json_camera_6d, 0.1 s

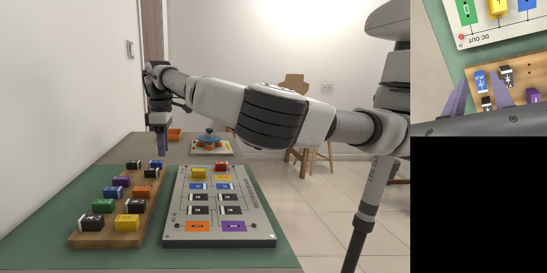R -128 40 628, -1 96 28, 2 28 -96, 37. Base. Camera 307, 1 -96 -29
{"arm": {"position": [-0.128, 0.040, 0.628], "rotation": [1.000, -0.001, 0.021, 0.021, 0.285, -0.958], "gripper": 0.037}, "base": [0.000, 0.000, 0.000]}

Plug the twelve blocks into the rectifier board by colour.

{"arm": {"position": [-0.177, 0.041, 0.628], "rotation": [1.000, 0.009, 0.024, 0.021, 0.283, -0.959], "gripper": 0.037}, "base": [0.000, 0.000, 0.000]}
